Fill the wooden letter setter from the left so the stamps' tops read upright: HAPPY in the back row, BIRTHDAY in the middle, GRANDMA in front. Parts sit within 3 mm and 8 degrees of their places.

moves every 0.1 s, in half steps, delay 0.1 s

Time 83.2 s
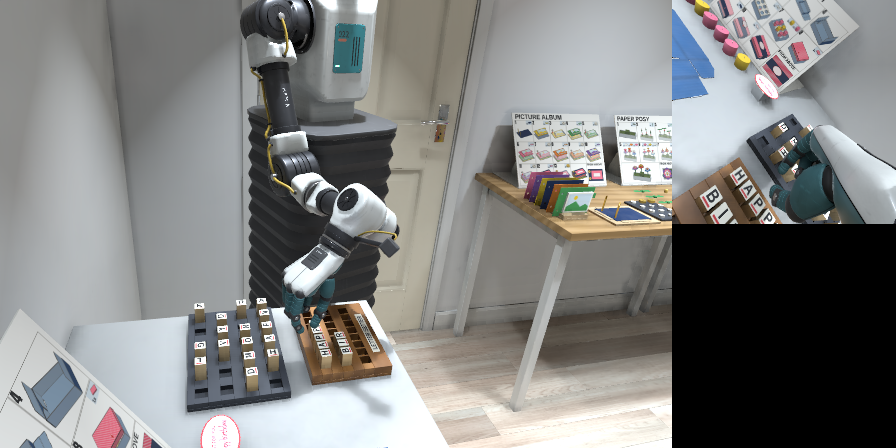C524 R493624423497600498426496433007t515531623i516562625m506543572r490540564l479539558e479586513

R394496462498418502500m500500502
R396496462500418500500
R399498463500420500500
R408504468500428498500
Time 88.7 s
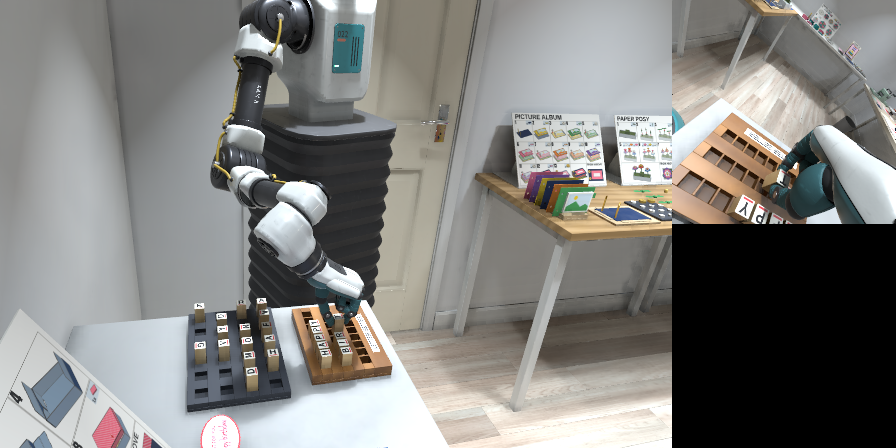C524 R510628435504600501597496525005t515532624i516560626m507545563r490543556l478542551e454581497

hold
hold
hold
R498496502
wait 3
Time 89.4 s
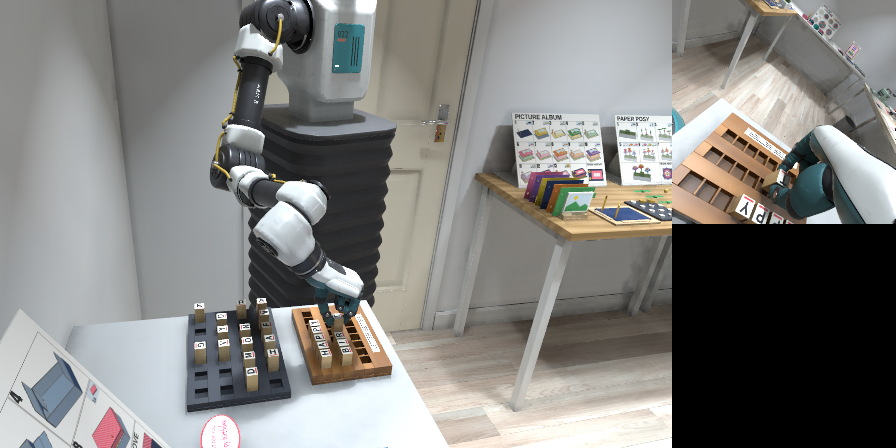C524 R510628435504600501597496525005t515532624i516560626m507545563r490543556l478542551e453581498

R502498502
R502504502
R502508502
R501508504
R500508502
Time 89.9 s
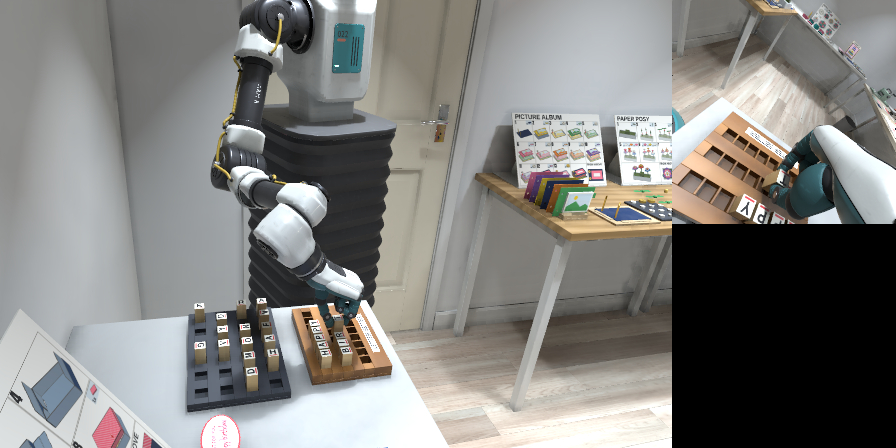C524 R510629435504600501597496525005t515532624i516560626m507545563r490543556l478542551e454581498

R500508502
R502508502
R500508502
R500508502
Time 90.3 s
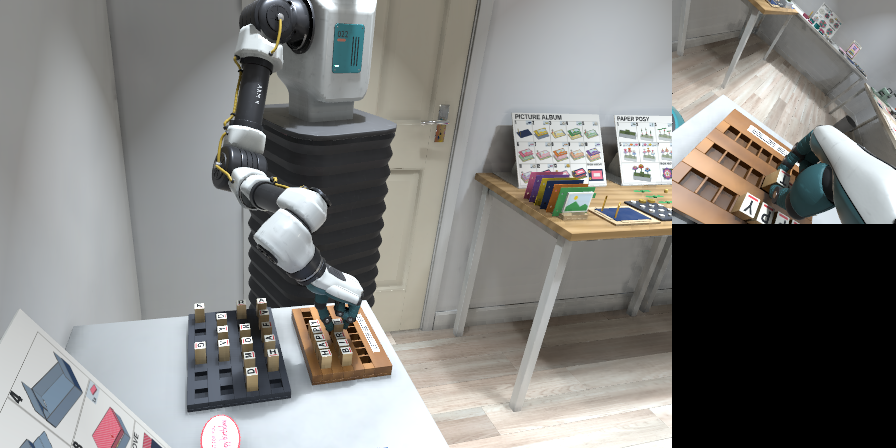C524 R510632435504600501597496525005t515532624i516560626m507545563r490543556l478542551e455581498

R500508502
R502508502
R500508502
R500506502t501506498i500494498
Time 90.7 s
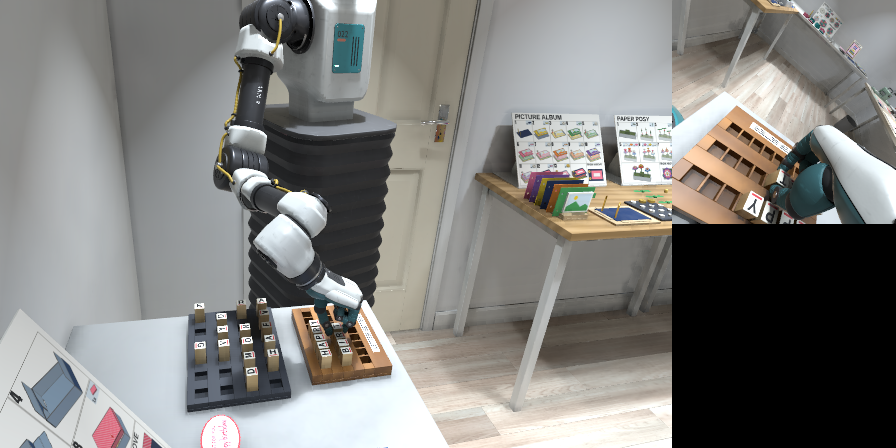C524 R510634435504600501597496525006t516532625i516560626m507545563r490543556l478542551e455581498

R501500504t499500500i500499500
R503492504t500498500i500502500
R502488502t500496500i500504500
R502488502t500493500i500508500m500500502r500499502l500499501
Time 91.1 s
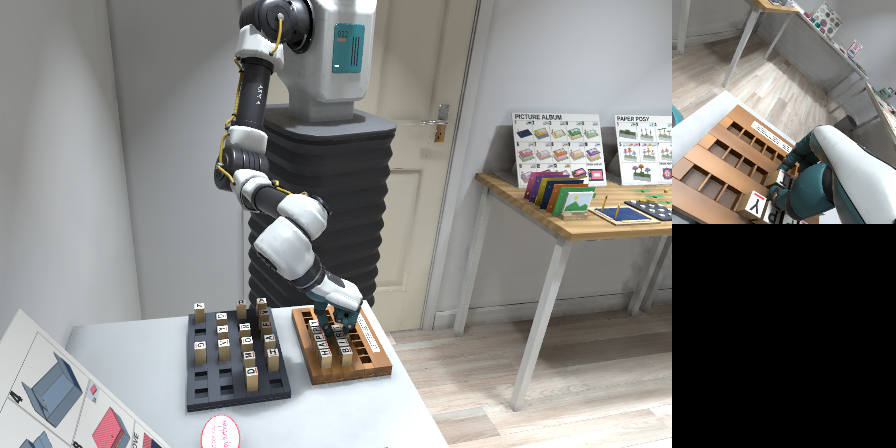C524 R510635435504600501597496525008t515530625i516561626m507545563r490543556l478542551e455581498

R502490502t500495500m500497504r501496504l501498505
Rt500498500i500504500m500499507r500499505l500499503
Rm499500506r500499503l501499505
Rm499501506r500501504l501499504
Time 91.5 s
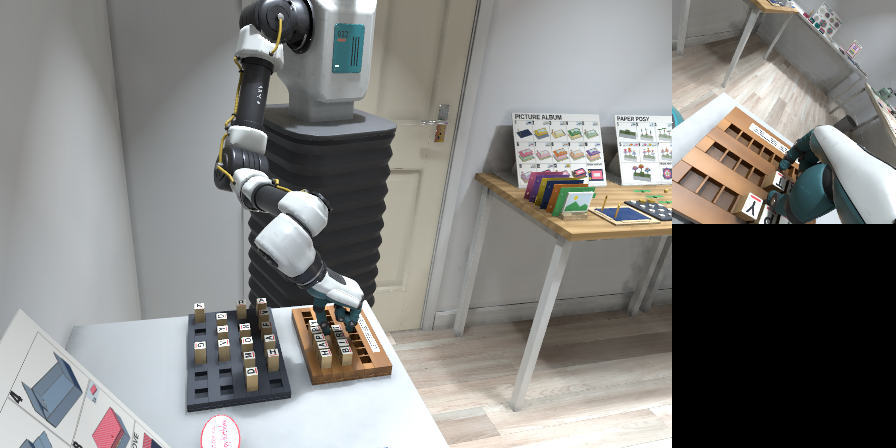C524 R510633435504600501597496525016t515525625i516569626m507543567r490541560l478540555e455581498

Rm500500505
R500486502m500500502r500501503l500500502
R500470502t500502500i499498500m500500502r500499503
R496462499500510500500t500504499i500496499m500500501l500500501
